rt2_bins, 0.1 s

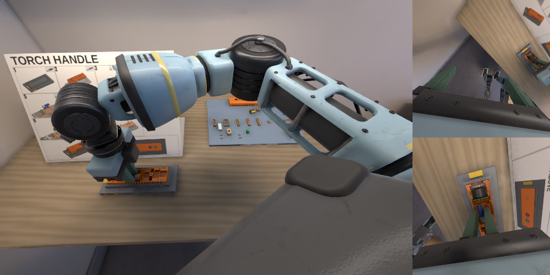R 492 8 47, 0 1 -100, 84 -54 0, 15. L 469 289 265, 0 0 -100, 0 -100 0, 110. Base. Head -34 48. Camera 219 -44 411, 55 -38 -74, -56 -83 0

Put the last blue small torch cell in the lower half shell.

0 127 127 135 128 128 128 220 128 128 128 128 128 128 0 128 128 128 128 128
